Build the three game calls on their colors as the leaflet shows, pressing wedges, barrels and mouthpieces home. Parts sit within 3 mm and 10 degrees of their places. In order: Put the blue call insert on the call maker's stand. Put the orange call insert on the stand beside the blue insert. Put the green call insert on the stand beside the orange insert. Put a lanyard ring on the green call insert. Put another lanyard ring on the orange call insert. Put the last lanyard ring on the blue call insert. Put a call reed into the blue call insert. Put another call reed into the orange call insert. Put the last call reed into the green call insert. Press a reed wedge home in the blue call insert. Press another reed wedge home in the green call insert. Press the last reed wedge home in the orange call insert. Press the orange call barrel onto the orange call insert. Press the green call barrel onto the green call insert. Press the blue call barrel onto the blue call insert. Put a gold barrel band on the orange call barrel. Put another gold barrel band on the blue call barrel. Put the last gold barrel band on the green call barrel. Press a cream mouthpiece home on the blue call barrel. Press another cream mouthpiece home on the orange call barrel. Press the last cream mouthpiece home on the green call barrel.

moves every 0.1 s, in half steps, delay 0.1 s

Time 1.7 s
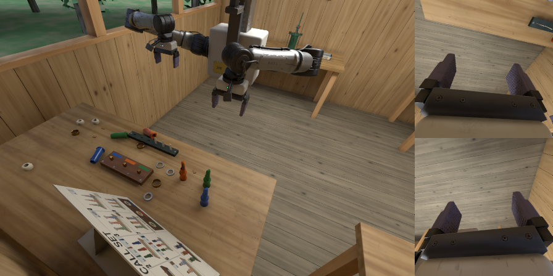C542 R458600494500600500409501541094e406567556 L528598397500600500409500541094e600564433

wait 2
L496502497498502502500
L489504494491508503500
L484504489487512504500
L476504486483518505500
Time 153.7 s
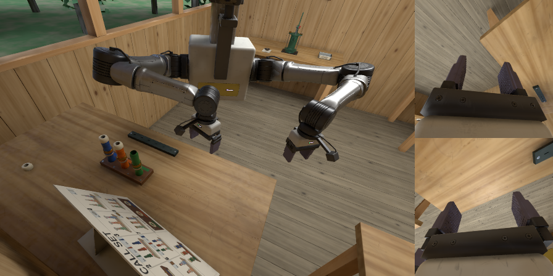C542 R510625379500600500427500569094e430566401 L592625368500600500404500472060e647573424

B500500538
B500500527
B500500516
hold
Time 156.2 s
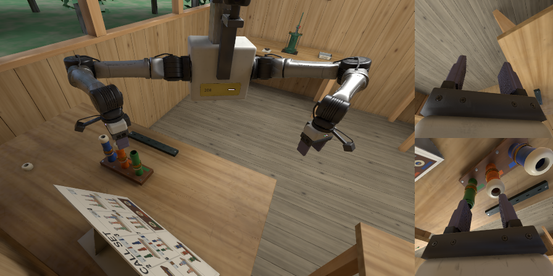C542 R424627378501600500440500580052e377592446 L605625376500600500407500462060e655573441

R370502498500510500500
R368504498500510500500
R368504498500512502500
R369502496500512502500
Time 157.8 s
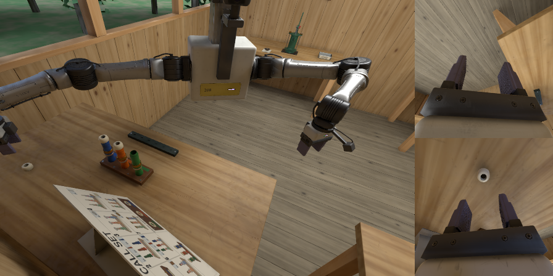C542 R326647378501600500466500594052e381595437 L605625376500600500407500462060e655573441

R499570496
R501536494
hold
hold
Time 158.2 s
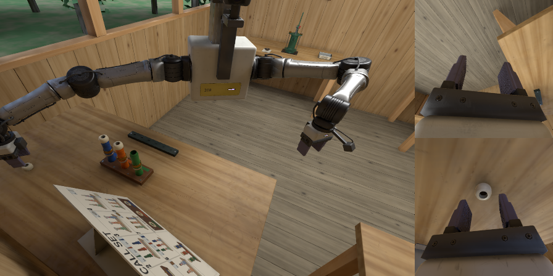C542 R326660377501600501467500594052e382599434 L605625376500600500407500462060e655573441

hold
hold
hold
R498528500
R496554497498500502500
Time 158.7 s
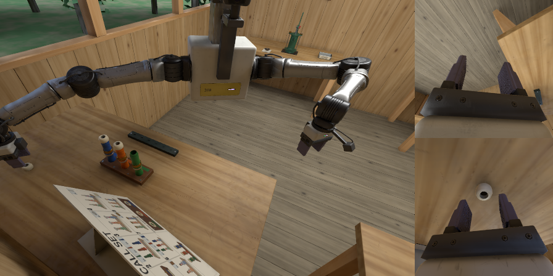C542 R325662377500600500467500594052e383600433 L605625376500600500407500462060e655573441

R500556498
R500542500500500500477
R498522500
hold
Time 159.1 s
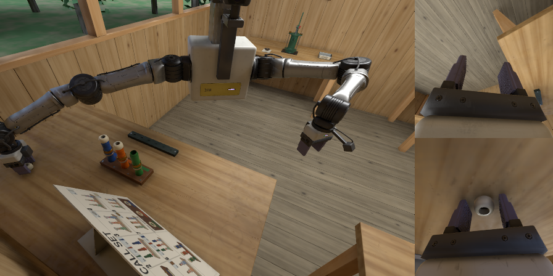C542 R325671377500600500467500594051e385605430 L605625377500600500407500462060e655573441

R500500500
hold
hold
R502496500
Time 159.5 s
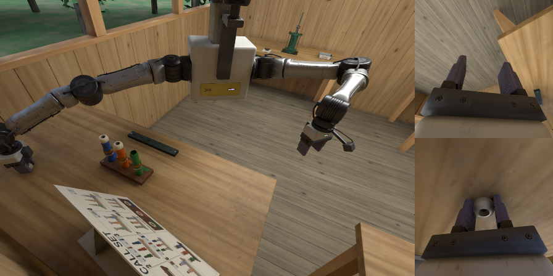C542 R325671377500600500467500594035e385606429 L605625376500600500407500462060e655573441

R514480500500502500493
R531464499500502502504
R553460499499504504500
R571464498499504504500
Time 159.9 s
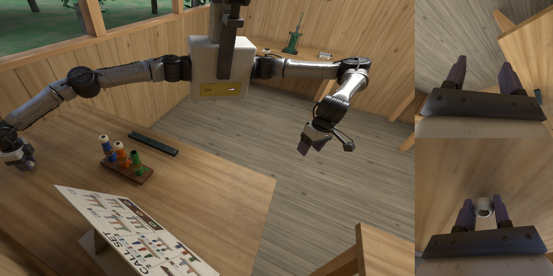C542 R330666377499600500468500595035e381600436 L605625376500600500407500462060e655573441

R585462498499504504500
R598456497499506506500
R608450496499506506500
R614448495501506506500
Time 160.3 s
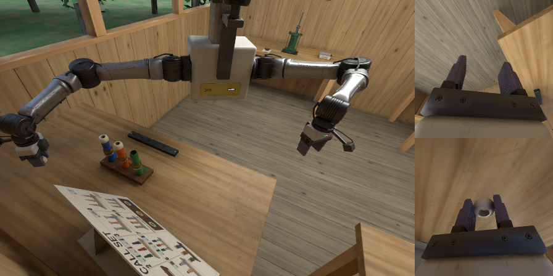C542 R352656376493600498473500596035e375598455 L605625377500600500407500462060e655573441

R614448495501506506500
R614448495501506506500
R614448497499506504500
R614448497499506504500
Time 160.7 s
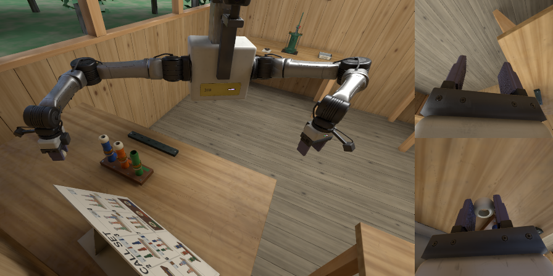C542 R373645376488599498477499597035e374598458 L605625377500600500407500462060e655573441

R614448495501506506500
R614450495501506506500
R614450495501506506500
R616448496501506506500e518472442 Le500502500
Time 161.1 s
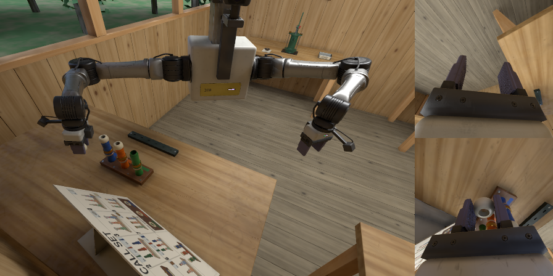C542 R397634375483599498482499598035e375596453 L605625376500600500407500462060e655573441

R616448496499506506500e523464435
R614446495499506506500e528456432
R614452497501508506500
R616456496501508506500
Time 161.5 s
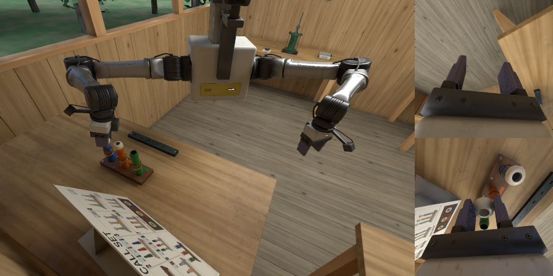C542 R422623374478597497487500599035e380589440 L605625377500600500407500462060e655574441

R608482496499506506500
R584532496499506506500
R553570499499504504500
R524572500
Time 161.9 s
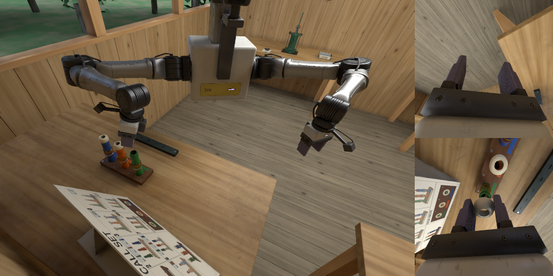C542 R443626373472596498492500600035e390583423 L605625376500600500407500462060e655574441

R506552501
R498524500
R498506500
hold
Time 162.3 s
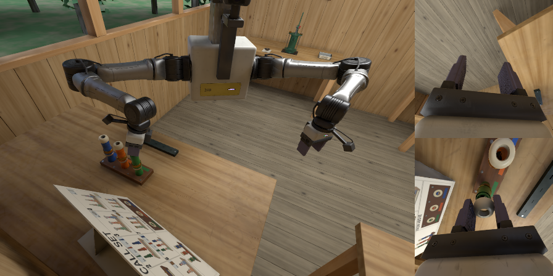C542 R444633373473596498492500600035e390585422 L605625376500600500407500462060e655574441

hold
R498506498502502500500
R497512495
hold
R498504500
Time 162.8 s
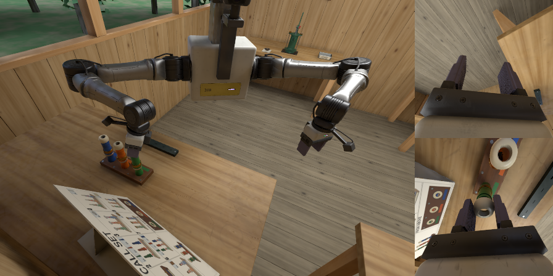C542 R443634373473596499493499600035e390586422 L605625376500600500407500462060e655574441

R494500501
R492500501501500496500
R494502499503500482500
R500504500503500468500
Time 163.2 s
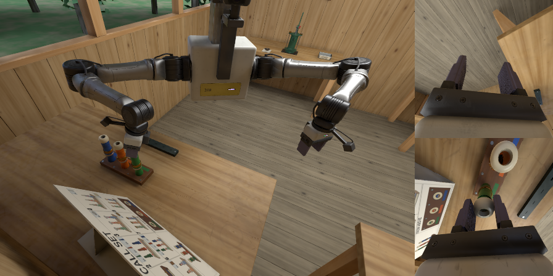C542 R442634373475597499493499600035e389586423 L605625376500600500407500462060e655574441

R502506500502500464500e478508535
R502506500501500468510
R502504500501500480508
hold
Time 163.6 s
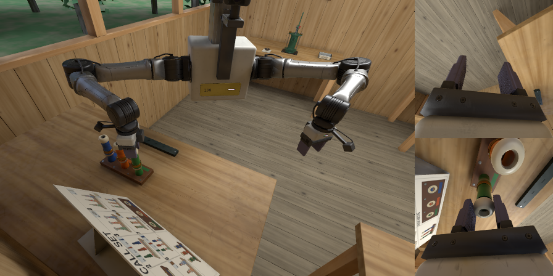C542 R442635373500600501492499600041e385588430 L605625377500600500407500462060e655574441

hold
R500506502
R500538502
R500570502
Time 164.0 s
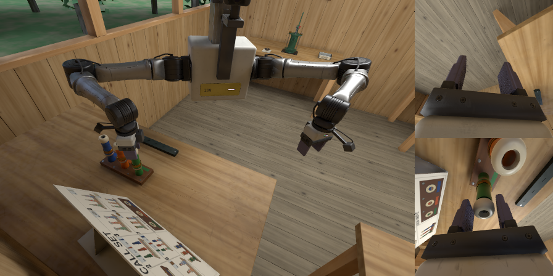C542 R443636373500600501492499600043e385589430 L605625376500600500407500462060e655574441

R500566502
R500546502500500500487
R500534502
R499542508
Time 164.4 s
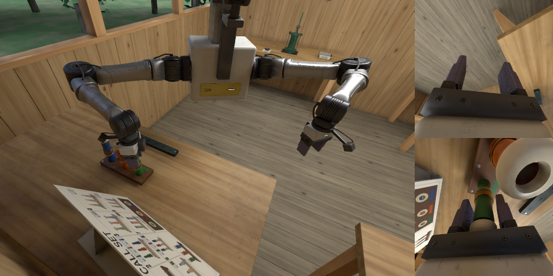C542 R442647372500600500492500600043e385592430 L605625376500600500407500462060e655574441

R500542510
R501532508
R501512504
R500492502
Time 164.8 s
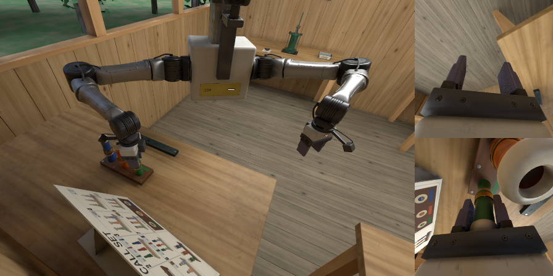C542 R443648373501600501492499600035e384592430 L605625376500600500407500462060e655574441

R500486500
R500488500500500500493
R500494500500500500504
hold
